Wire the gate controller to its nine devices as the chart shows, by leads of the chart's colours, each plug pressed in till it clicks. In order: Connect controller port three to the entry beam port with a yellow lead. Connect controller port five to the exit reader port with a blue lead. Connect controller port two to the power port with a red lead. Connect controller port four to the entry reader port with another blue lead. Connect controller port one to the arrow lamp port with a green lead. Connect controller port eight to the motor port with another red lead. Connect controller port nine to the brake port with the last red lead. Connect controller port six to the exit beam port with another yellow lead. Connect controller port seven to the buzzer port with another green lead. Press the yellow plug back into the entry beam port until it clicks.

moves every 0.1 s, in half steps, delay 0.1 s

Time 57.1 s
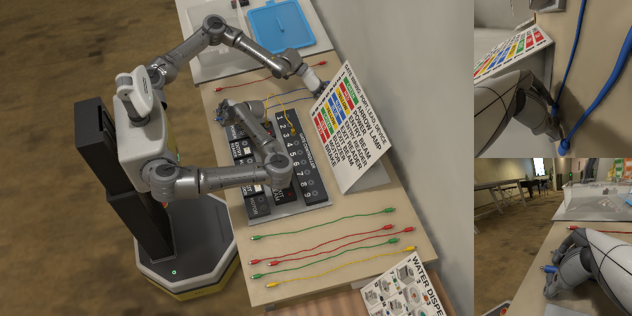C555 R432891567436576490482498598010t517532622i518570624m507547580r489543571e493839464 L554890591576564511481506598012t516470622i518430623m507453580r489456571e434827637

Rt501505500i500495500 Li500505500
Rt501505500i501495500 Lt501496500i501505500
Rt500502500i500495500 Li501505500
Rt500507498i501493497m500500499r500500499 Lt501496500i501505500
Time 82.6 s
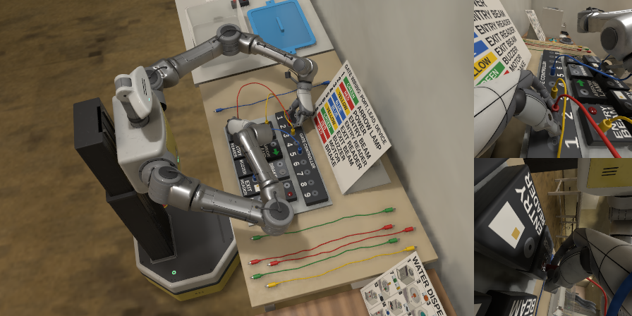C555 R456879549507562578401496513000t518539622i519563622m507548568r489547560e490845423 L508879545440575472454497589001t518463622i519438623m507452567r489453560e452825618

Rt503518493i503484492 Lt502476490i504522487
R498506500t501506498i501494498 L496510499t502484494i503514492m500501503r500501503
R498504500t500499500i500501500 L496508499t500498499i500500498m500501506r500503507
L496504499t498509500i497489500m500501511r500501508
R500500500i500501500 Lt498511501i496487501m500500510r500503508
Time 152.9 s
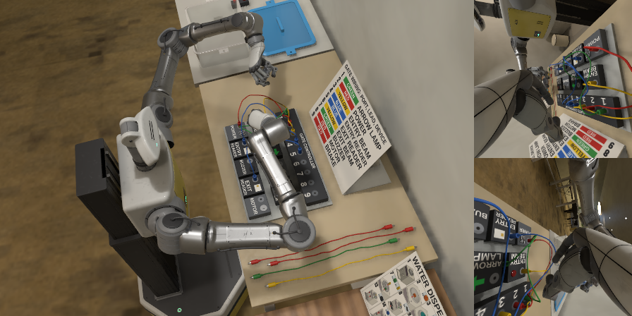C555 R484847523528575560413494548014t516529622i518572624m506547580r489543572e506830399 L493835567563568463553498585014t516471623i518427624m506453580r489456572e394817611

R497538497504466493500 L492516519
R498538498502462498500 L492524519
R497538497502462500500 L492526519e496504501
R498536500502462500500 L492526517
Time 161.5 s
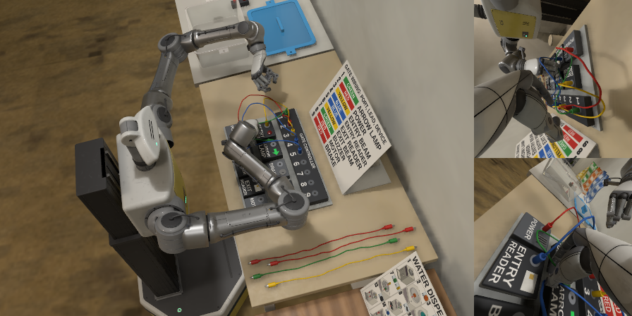C555 R470879526516599500500500600000t519547622i520555623m506547577r489544569e503833422 L494854575563568463553498585014t516471623i518427624m506453580r489456572e392825612

Rt503523487m500500497r500500497
Rt503523488i505478485m500500497r500500497
Rt503524487m500500497r500500497
Rt503524487i505478484m500500497r500501497
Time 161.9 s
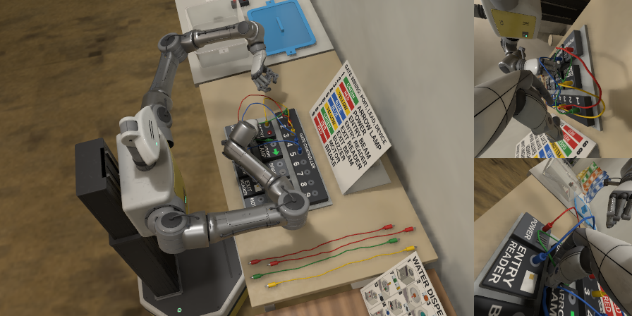C555 R470879526516599500500500600000t519546622i520556624m507547573r490544565e503833422 L494854575563568463553498585014t516471623i518427624m506453580r489456572e392825612

Rt503524487m500500497r500501497
Rt503524487m500500497
Rt503524487m500500497r500501498
Rt503524487m500501498
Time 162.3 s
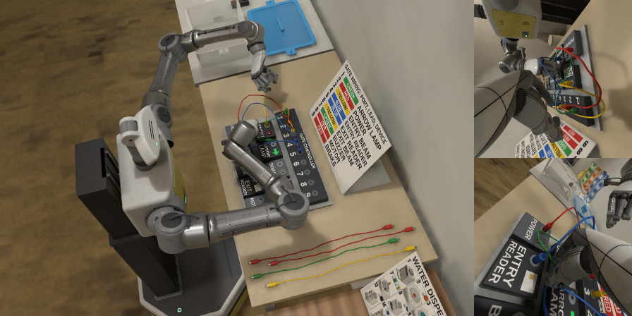C555 R470879526516599500500500600000t519547622i520556624m507547569r489545561e503833422 L494854575563568463553498585014t516471623i518427624m506453580r489456572e392825612

Rt503524487m500501498r499501499
Rt503524487r499501499
Rt503524487
Rt503524487
Rt503524487
Rt503524487
Rt503524487
Rt503524487
Rt503524487
Rt503524487
Rt503524487
Rt503524487
Rt503524487
Rt503524487
Rt503524487
Rt503524487
Rt503524487
Rt503524487
Rt503524487
Rt503524487
Rt503523488i505478484
Rt502516492i504484489m500500502r501499503
Rt500502497i501498496m500499508r501499506
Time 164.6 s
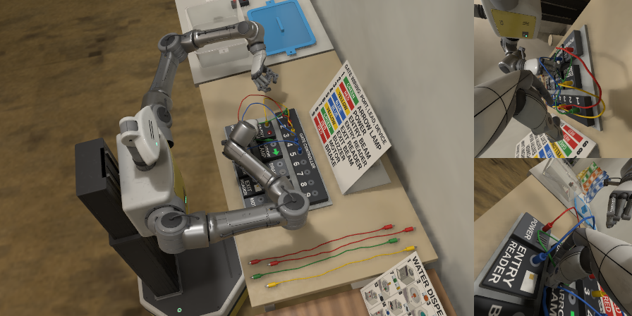C555 R470879526516599500500500600000t519546622i520556624m507548568r489546560e503833422 L494854575563568463553498585014t516471623i518427624m506453580r489456572e392825612

Rt498492500i499507500m500500508r501497510
Rt499491501i499508501m500499510r500498509
Ri499506501
hold
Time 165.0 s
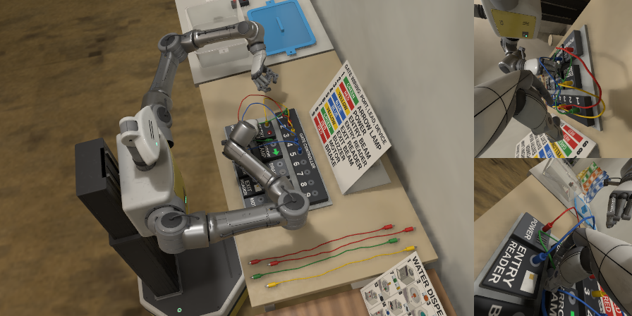C555 R470879526516599500500500600001t518538622i519563624m507547579r489543571e503833422 L494854575563568463553498585014t516471623i518427624m506453580r489456572e392825612

hold
hold
R499492494
R500488490
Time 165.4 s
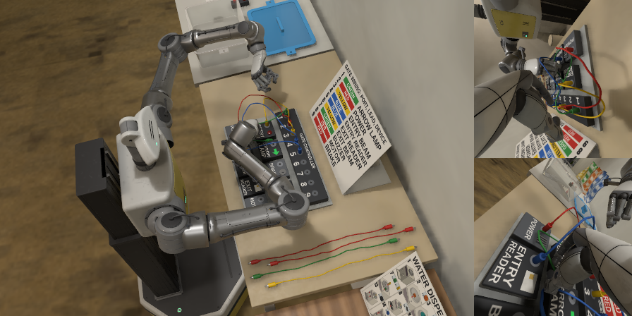C555 R470879526516599500500500600002t517537622i519564624m507547580r489543572e503833422 L494854575563568463553498585014t516471623i518427624m506453580r489456572e392825612

R500490490
hold
hold
hold
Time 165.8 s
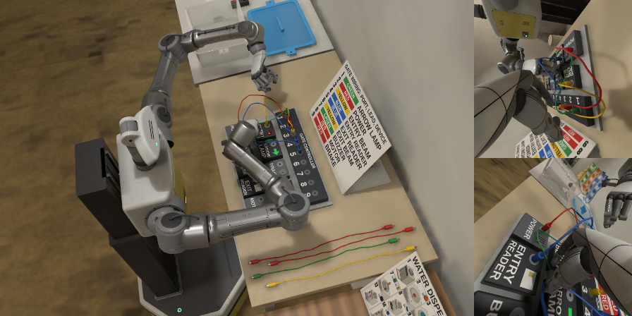C555 R470877525516599500500500600002t517537622i519564624m507547580r489543572e503832421 L494854575563568463553498585014t516471623i518427624m506453580r489456572e392825612

R498502498t500504500i500497500
R498504498t501505500i500495500
Rt501505500
R498500498t501505500i501495500
Rt501505500i501495500
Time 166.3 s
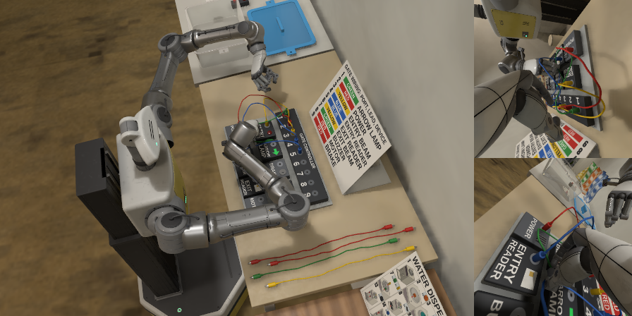C555 R470878525516599500500500600000t518542623i519560624m507547580r489543572e503833421 L494854575563568463553498585014t516471623i518427624m506453580r489456572e392825612

Rt501506500i501495500
Rt501507499i500494498
Rt501508497i501493496r500500499
Rt502517491i503483490m500500498r500500497
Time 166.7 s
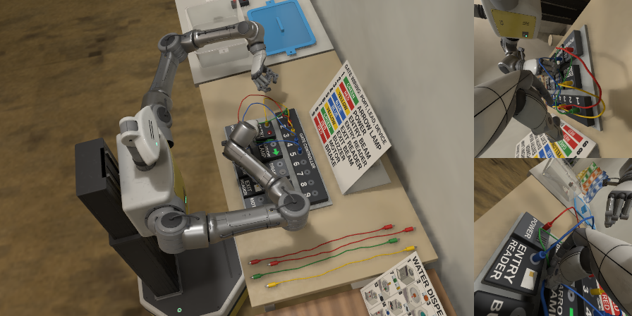C555 R470878525516599500500500600000t518544624i519559625m507547580r489543572e503833421 L494854575563568463553498585014t516471623i518427624m506453580r489456572e392825612

Rt503525486i505476484m500500496
Rt504527485i506474483r500500497
Rt504527485i505475483m500500497r500500497
Rt503527485m500500497r500500497
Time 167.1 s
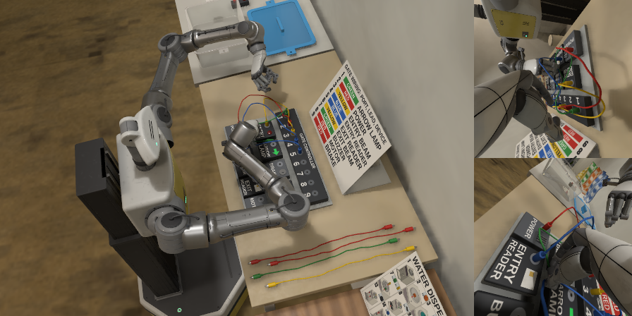C555 R470878525516599500500500600000t518544624i520557624m507547576r489543568e503833421 L494854575563568463553498585014t516471623i518427624m506453580r489456572e392825612

Rt504527485m500500497r500500497
R498498498t503527485i505477483
R498488498t502519490i503484489m500500501r500501500
R498476498t500503496i501498496m500499503r500500504
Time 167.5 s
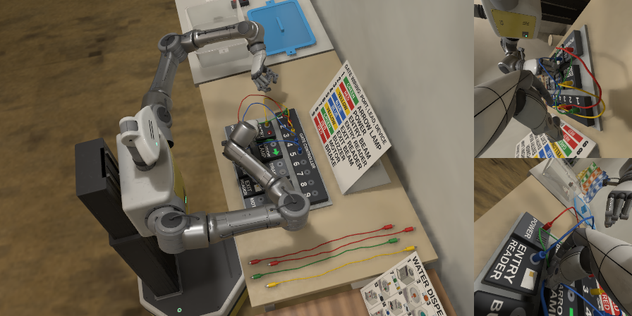C555 R470877525516599500500500600000t518544624i520557624m507547573r489544565e503832421 L494854575563568463553498585014t516471623i518427624m506453580r489456572e392825612

R498466498t499492499i499509499m500498504r500500506
R498464498t498489499i498510499m500499504
R498474498t498489500i498510500r500500503
Rt499495500i499504501
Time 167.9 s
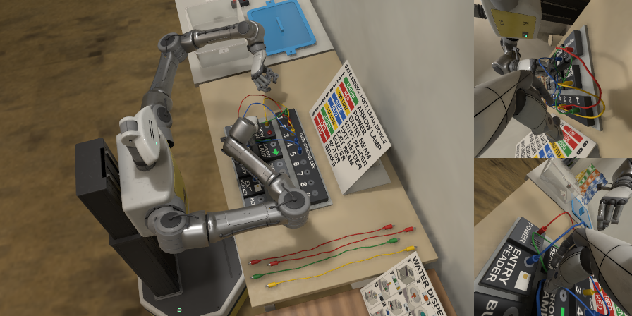C555 R470872525516599500500500600003t517536622i519566623m507545578r489543571e504829421 L494854575563568463553498585014t516471623i518427624m506453580r489456572e392825612

Rt500499500m500501502
Rt500501500i500499500
Rt498490502i503494501
Rt498489502
Rt500500501i503494501
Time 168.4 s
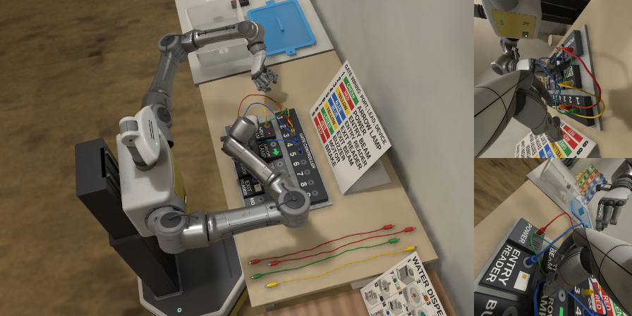C555 R470871525516599500500500600011t516529623i520565624m507546580r489543571e504828421 L494854575563568463553498585014t516471623i518427624m506453580r489456572e392825612

Rt502510501i502493501
Ri502493501
Ri501493500
Rt500501501i501498502
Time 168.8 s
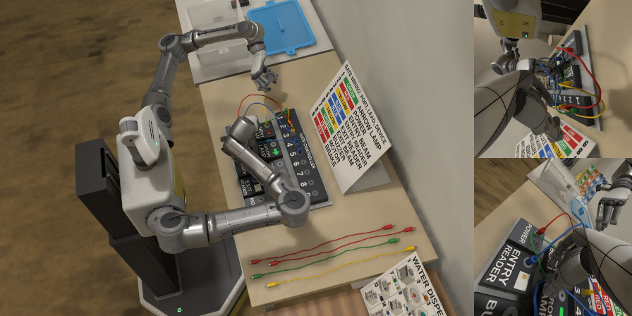C555 R470871525516599500500500600002t517534624i523558626m507546580r489543571e504828421 L494854575563568463553498585014t516471623i518427624m506453580r489456572e392825612

Ri501501502
Rt500499501i501503503
Rt500499501i501503503
Ri500503503
Rt500499501i500503502
Rt500499501i500503502
Rt496480503i500501502m498495501
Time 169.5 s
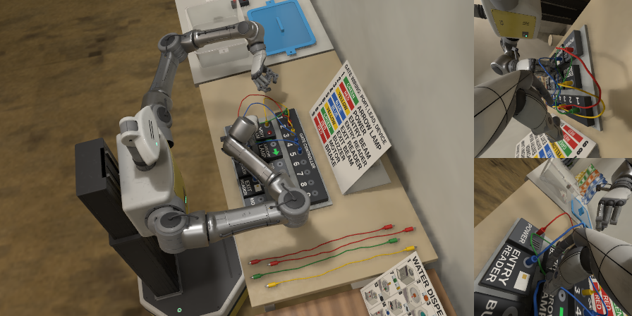C555 R470871525516599500500500600002t517534626i524560631m507546580r489543571e504828421 L494854575563568463553498585014t516471623i518427624m506453580r489456572e392825612

Rt498488502i500503502m498500506
Rt498488501i500503502m498503508
Rt502511500i501505502m499503509
Rt503517499i501504502m500504508
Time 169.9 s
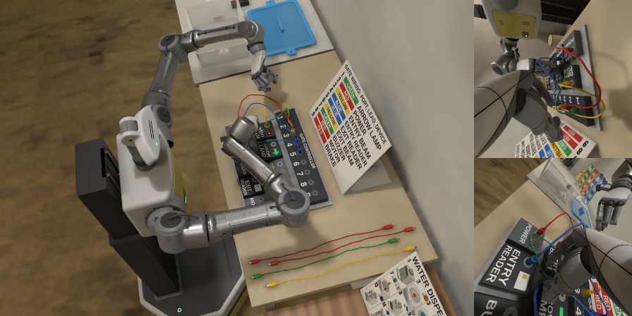C555 R470871525516599500500500600018t514521629i524564634m505547587r489543571e504828421 L494854575563568463553498585014t516471623i518427624m506453580r489456572e392825612

Rt504520498m500504508
Rt501508503m500505508
Rt500499505m500504507
Rt499495505m500502506
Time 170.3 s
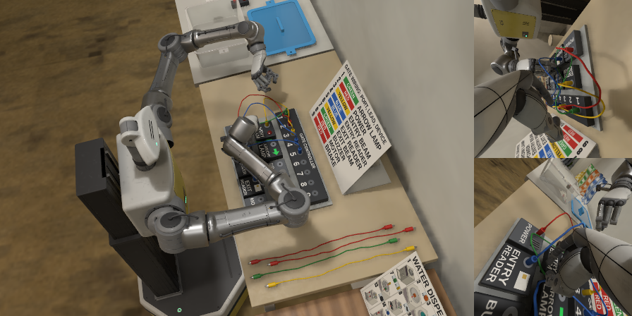C555 R470871525516599500500500600004t517539631i525567635m505551597r489543571e504828421 L494854575563568463553498585014t516471623i518427624m506453580r489456572e392825612

Rm501501505
Rm500500504
Rm500500504
Rm500500504
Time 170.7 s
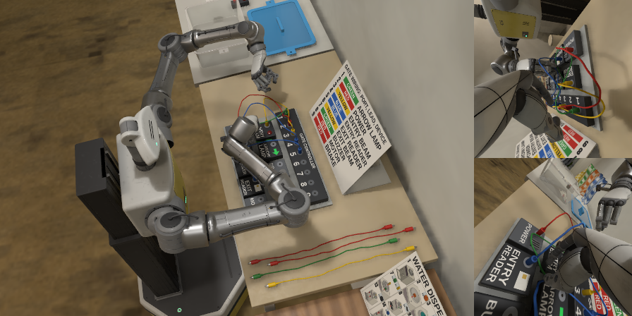C555 R470871525516599500500500600009t516535634i525567635m505553603r489543571e504828421 L494854575563568463553498585014t516471623i518427624m506453580r489456572e392825612

R498498498500500502500m500500504
R500498500500500510500m500500504
R502500500501500523500m500501504e500508490
R504502501502500529500m500501504
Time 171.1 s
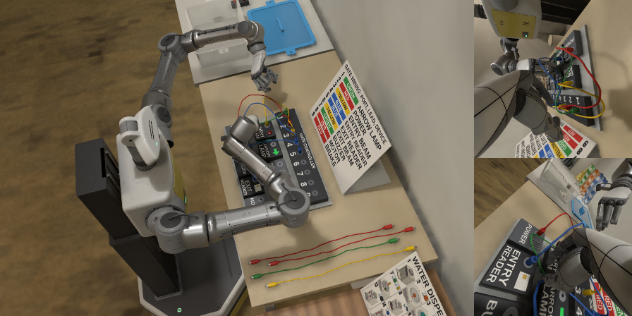C555 R470871525511599500500500600009t516534634i525567635m505553609r489543571e504828420 L493854575563568463553498585014t516471623i518427624m506453580r489456572e392824612

R504502499502500529500m500501504
R502502500500500529500m500501504
R504502501500500527500m500501504
R502502500500500516500m500501504
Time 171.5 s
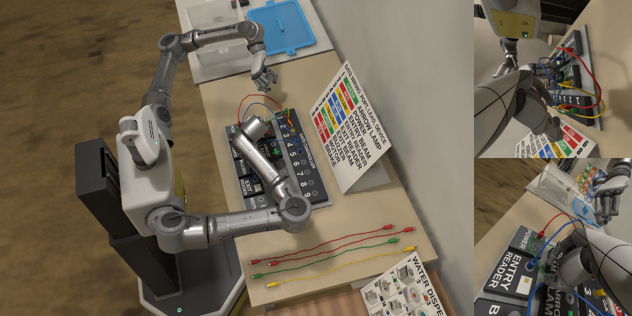C555 R470872526490600500500500600010t516535634i525567635m505554614r489543571e504831416 L494854575563568463553498585014t516471623i518427624m506453580r489456572e392824612

R498504498m500501504
R497512497m500501504
R498518498m501502504
R498518498m501502504
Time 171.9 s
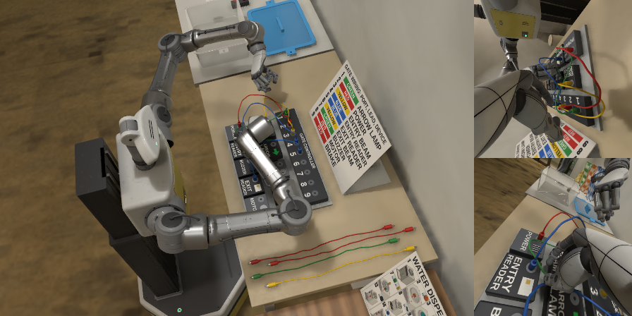C555 R470874526486599500500500600011t516535634i525567635m505556620r489543571e504834416 L493854575563568463553498585014t516471623i518427624m506453580r489456572e392824612

R498512498m500502504
R498506498m500502504
Rm500502504
Rm500502504
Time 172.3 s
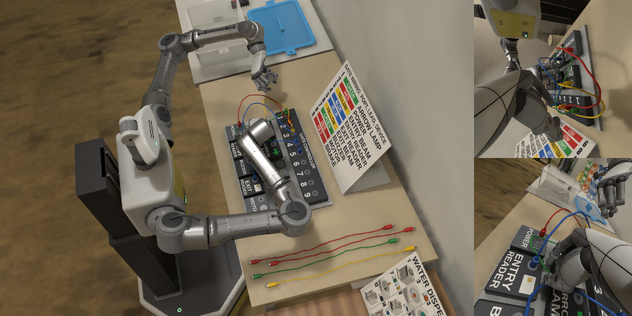C555 R470877526486599500500500600012t516535634i525567635m506558625r489543571e504835416 L494854575563568463553498585014t516471623i518427624m506453580r489456572e392824612

Rm500503504
Rt501507501i500493500m500493500
Rt502514498i499489497m500493500
Ri498488496m500493500
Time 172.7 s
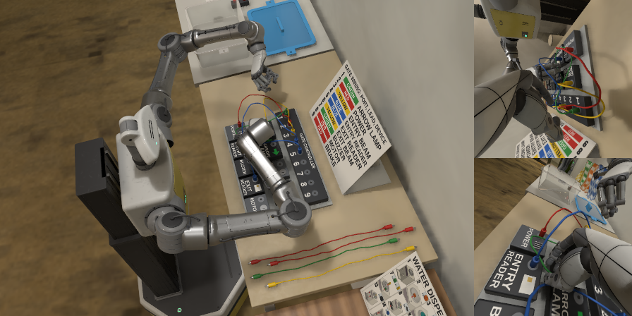C555 R470877526486599500500500600002t517540635i525561635m506556628r489543571e504835416 L494854575563568463553498585014t516471623i518427624m506453580r489456572e392824612

Ri498490496m500496501
hold
hold
hold
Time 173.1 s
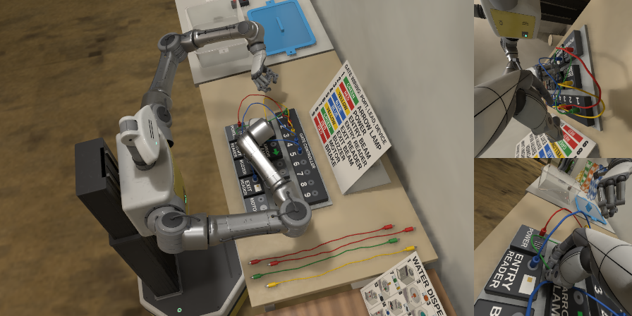C555 R470877526486599500500500600000t517542634i524555633m506554630r489543571e504835416 L494854575563568463553498585014t516471623i518427624m506453580r489456572e392824612

hold
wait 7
R498488498
R500476498
R500466498
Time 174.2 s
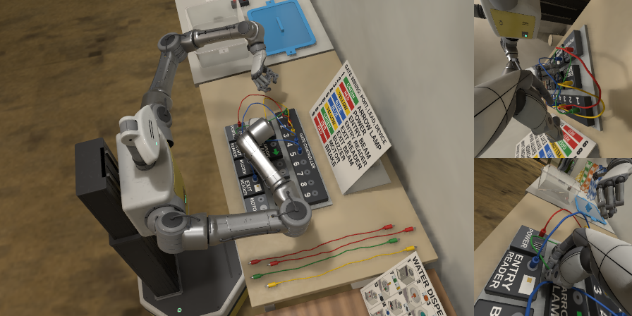C555 R470875526486599500500500600000t517542634i524555633m506554630r489543571e504835416 L494854575563568463553498585014t516471623i518427624m506453580r489456572e392824612

R500460498
R500454498
R502448498
R502448498
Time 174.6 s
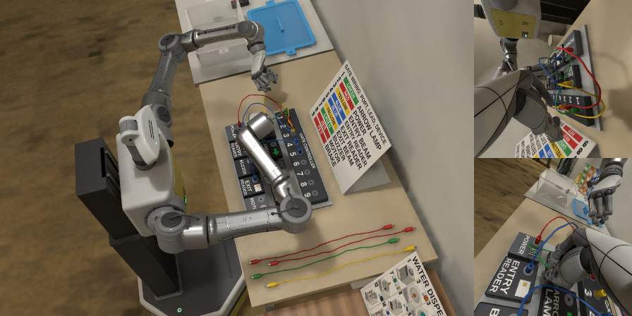C555 R471867526486599500500500600000t517542634i524555633m506554630r489543571e505829416 L494854575563568463553498585014t516471623i518427624m506453580r489456572e392824612

R500452498
R500468498
hold
hold
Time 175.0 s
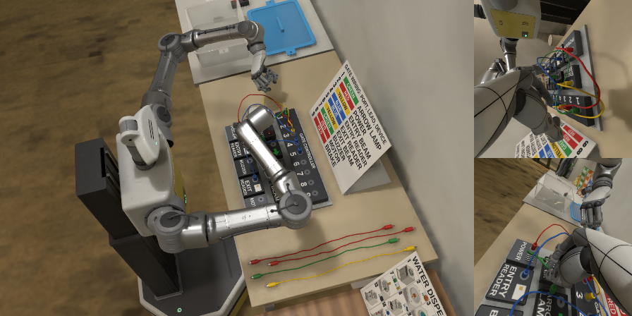C555 R472859526486599500500500600000t517542634i524555633m506554630r489543571e505823416 L493854575563568463553498585014t516471623i518427624m506453580r489456572e392824612

hold
hold
hold
hold
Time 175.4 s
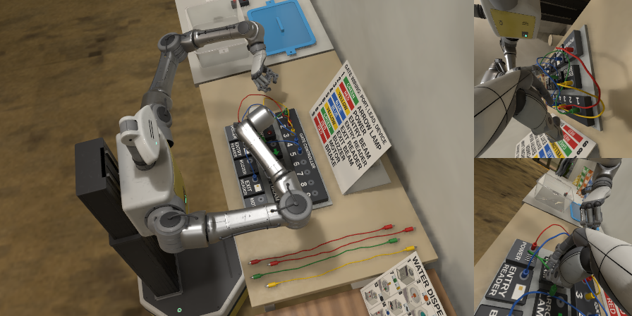C555 R472859526486599500500500600000t517542634i524555633m506554630r489543571e505823416 L494854575563568463553498585014t516471623i518427624m506453580r489456572e392824612

R499490494
R500480490
R502468484
R500460480
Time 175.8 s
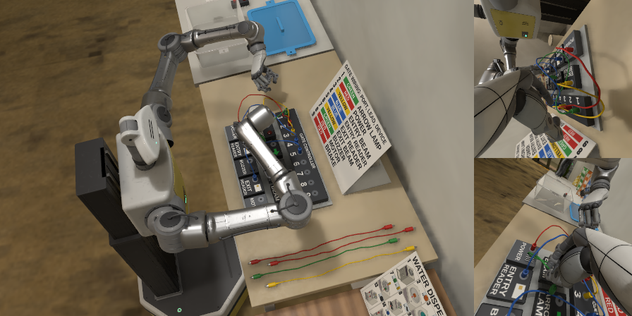C555 R472856525486599500500500600000t517542634i524555633m506554630r489543571e505821415 L494854575563568463553498585014t516471623i518427624m506453580r489456572e392824612

R501450478
R503446476e502462482
R504444474
R504446474
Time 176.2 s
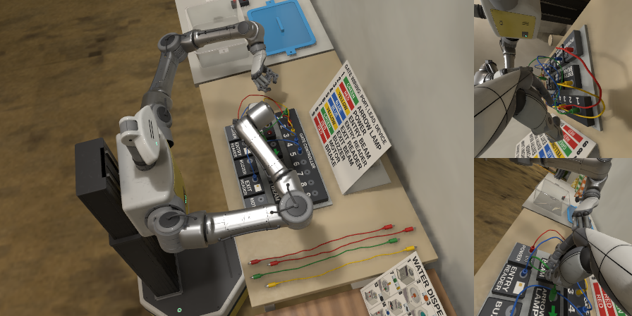C555 R473845520486599500500500600000t517542634i524555633m506554630r489543571e506813411 L494854575563568463553498585014t516471623i518427624m506453580r489456572e392825612

R503452478
R502462482
R501474488500500502500
R500486492
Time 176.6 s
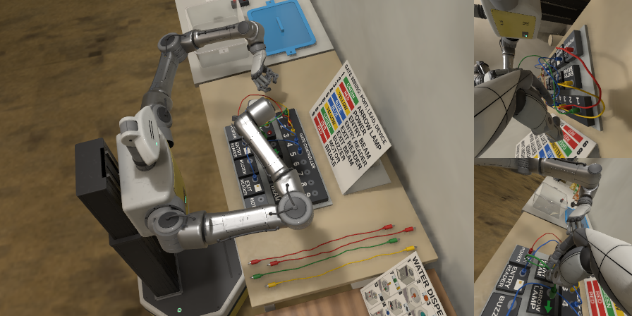C555 R474837517485599500500500600000t517542634i524555633m506554630r489543571e506808408 L494854575563568463553498585014t516471623i518427624m506453580r489456572e392824612

R499492496
hold
R498498498
hold
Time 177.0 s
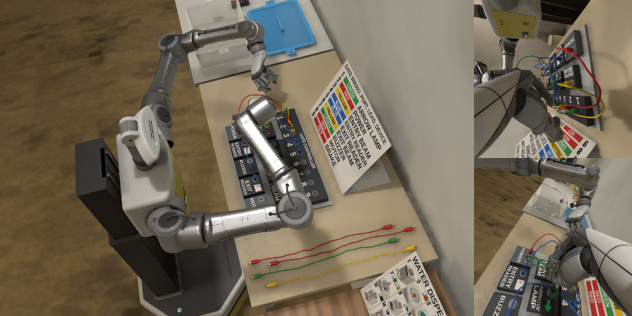C555 R474836517485599500500500600000t517542634i524555633m506554630r489543571e505808408 L494854575563568463553498585014t516471623i518427624m506453580r489456572e392824612

L497498493502498502500t500502499i500499500
L505496470505496515500i500498500
L510492447508496526500t500502500
L515490434511496533500
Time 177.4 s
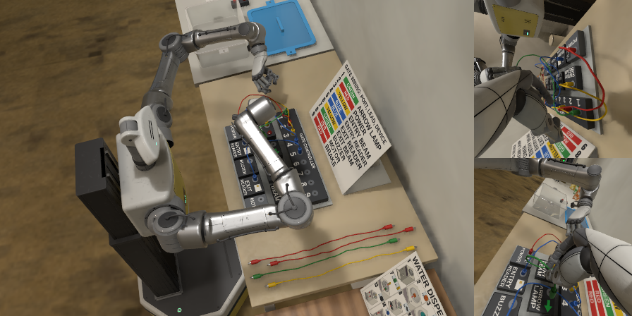C555 R474836517485599500500500600000t517542634i524555633m506554630r489543571e505808408 L494854570556575466551501586017t516473622i518426624m506453580r489456572e397824611

L516490430513494536500
L516490430512494538500
R497498497 L514490429510494537500e581494479
L513492431511494535500
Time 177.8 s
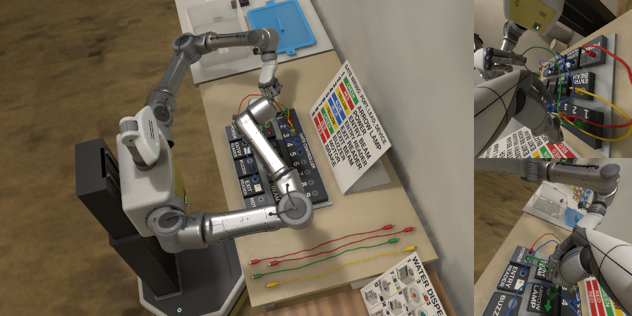C555 R474837517485599500500500600000t517542634i524555633m506554630r489543571e505808408 L497853558538589474547506588017t516473622i518425624m506453580r489456572e408824609

L513492431511494535500
L516492430513494536500
L518492430513494536500
L515494432511494535500
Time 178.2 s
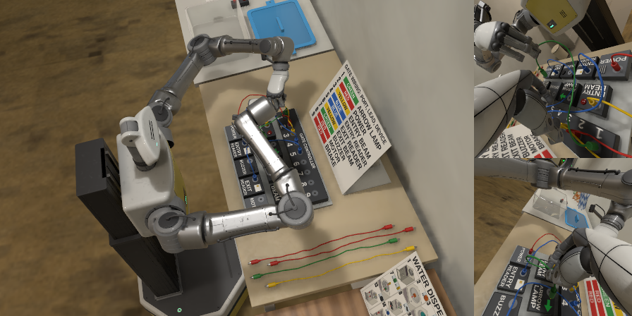C555 R474836517485599500500500600000t517542634i524555633m506554630r489543571e505808408 L499852545514598483541510590017t516473622i518425624m506453580r489456572e424822603

L515494432511494535500
L515494432511494535500e579490450
L514494429511492535500
L509496430513492536500
